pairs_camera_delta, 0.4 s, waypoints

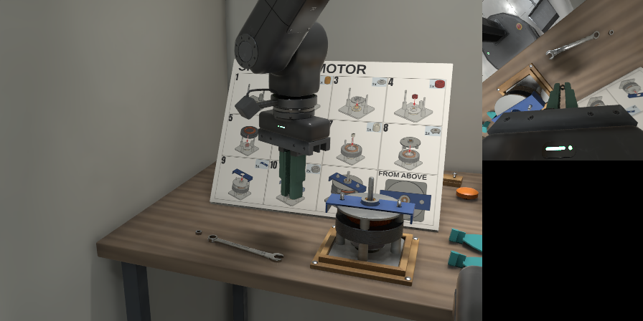R 80 46 810, 1 95 31, -64 -23 74, 9. Base. Camera 383, -2 -95 -30

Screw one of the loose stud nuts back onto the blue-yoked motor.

position x=+99 y=-47 z=-59 rotation rx=-0.8 ry=-25.2 rz=-8.6 grip=-9
